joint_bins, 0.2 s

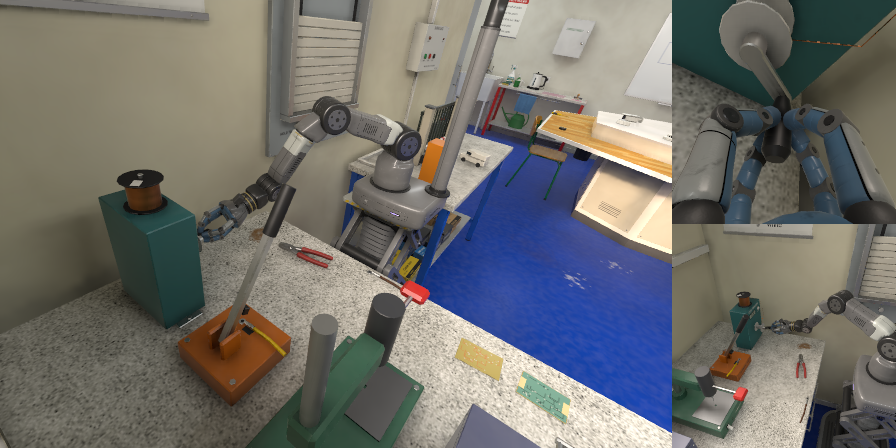R joints 28 66 82 -31 -42 116, 618 -234 101, 94 -12 -33, -18 -97 -15, 12, tips 0 -13 122, 9 0 121, 0 12 123, -19 0 125. Torso joints 236. Camera 1046 430 642, -72 -44 -53, -59 80 13

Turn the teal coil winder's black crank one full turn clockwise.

122 134 130 139 122 188 0 128 128 128 128 128 129 128 127 128 129 128 127 128
